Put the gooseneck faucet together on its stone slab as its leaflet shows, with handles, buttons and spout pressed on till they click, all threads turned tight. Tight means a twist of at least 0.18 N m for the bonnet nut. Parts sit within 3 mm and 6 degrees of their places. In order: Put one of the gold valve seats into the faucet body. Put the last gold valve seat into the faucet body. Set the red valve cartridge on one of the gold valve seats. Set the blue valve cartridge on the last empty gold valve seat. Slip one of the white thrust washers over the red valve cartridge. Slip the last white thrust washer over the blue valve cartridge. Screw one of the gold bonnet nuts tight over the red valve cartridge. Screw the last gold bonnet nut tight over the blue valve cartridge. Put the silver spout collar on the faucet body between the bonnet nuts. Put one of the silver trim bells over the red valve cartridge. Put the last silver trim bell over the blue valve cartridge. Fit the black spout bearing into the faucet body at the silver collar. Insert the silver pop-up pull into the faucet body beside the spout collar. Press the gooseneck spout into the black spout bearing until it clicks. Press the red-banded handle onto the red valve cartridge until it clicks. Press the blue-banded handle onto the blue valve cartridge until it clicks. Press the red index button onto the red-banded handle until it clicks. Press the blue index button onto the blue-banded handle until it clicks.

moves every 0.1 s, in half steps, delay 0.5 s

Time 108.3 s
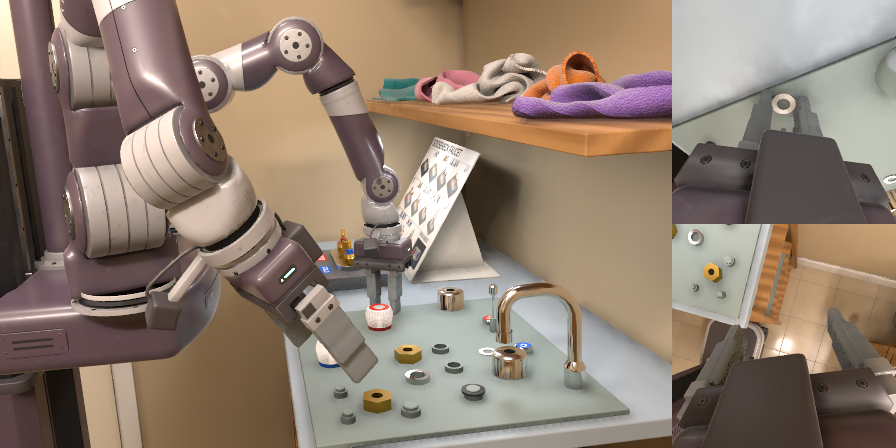C512 R498562397547583529552500415094e450460418 L520604540501600500589499454026e487485538

L498446504501502498500
L497426516502506487500
L496418536503508479500
L492428563505506476500
L486446584507500477500
L482466596507494486500
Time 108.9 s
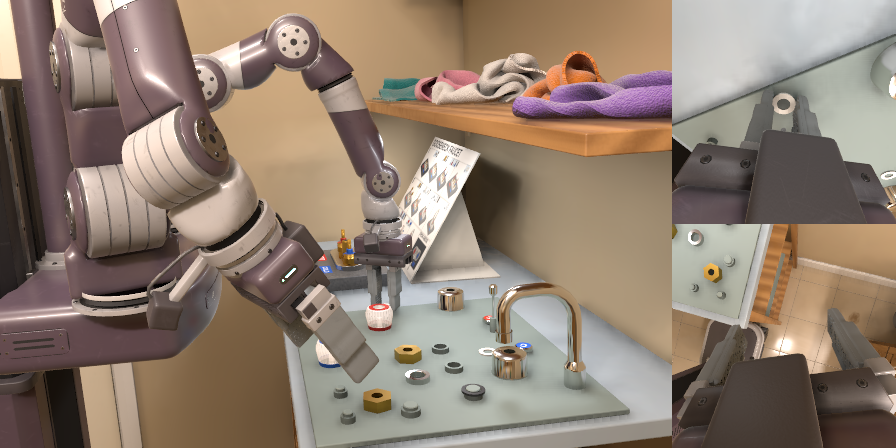C512 R498562398547583529552500415094e450460418 L520600540501600500589499454026e485484538

L481478600506492496500
L479486603508492502500
L478490605507492503500
L475490606505494503500
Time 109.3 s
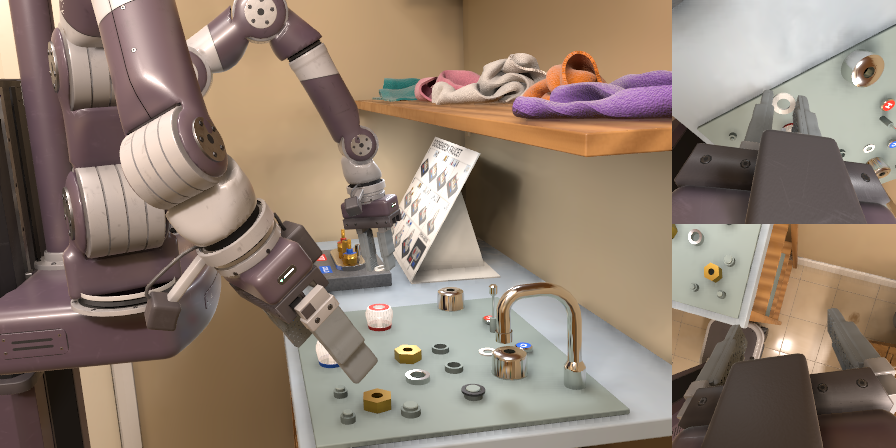C512 R498562397547583529552500415094e450460418 L519584550517599502585486450026e472472541

L476490604505494503500
L477492602507494503500
L476492604506496505500
L475492601500498509500
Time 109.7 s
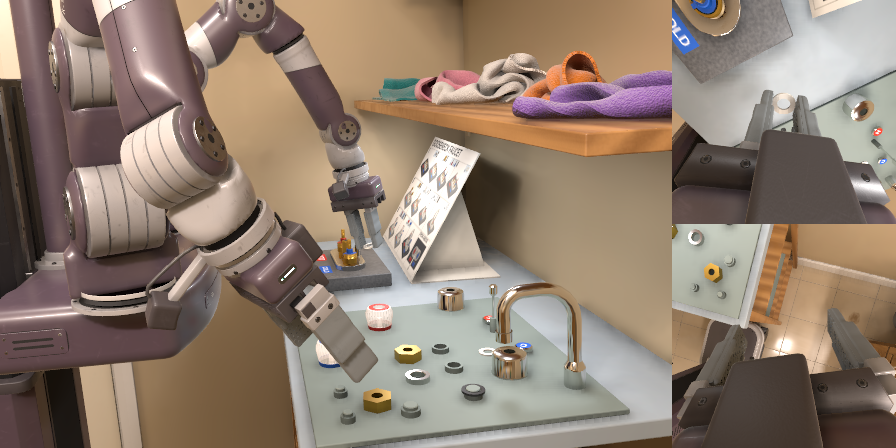C512 R498562397547583529552500415094e450460418 L514579575520598508588486454026e465468552

L474492601495498515500
L473498598489500519500
L473504592486502520500
L482518565489502514500
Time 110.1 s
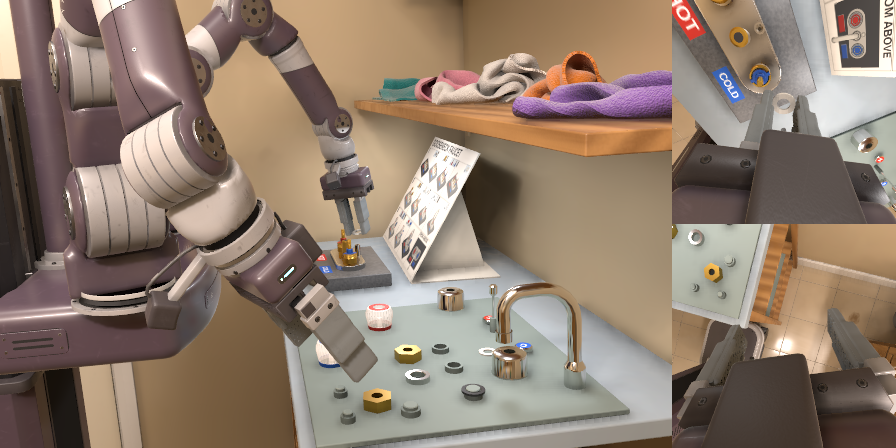C512 R498562398547583529552500415094e450460418 L510577594518598512589489457026e463469560

L488526539494502508500
L492518516498502504500
L496504503
hold
